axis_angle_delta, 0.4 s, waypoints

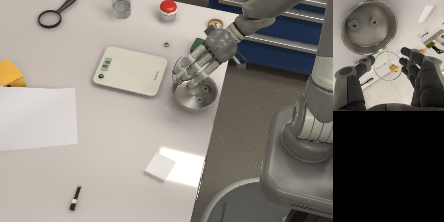R 434 -176 115, 60 42 -68, 6 82 57, 66, tips 0 -49 176, 30 40 178, 0 40 178, -30 52 178. Camera 303 813 1307, 11 -57 -82, -97 -24 4

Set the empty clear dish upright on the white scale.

position: 3.9 -0.3 1.0; rotation: 0.44 0.42 -0.79 25.3; gripper: 5.2; thumb: 0.0 0.9 -0.1; index: 0.0 0.0 0.0; middle: 0.0 0.0 0.0; ring: 0.0 -1.3 -0.1
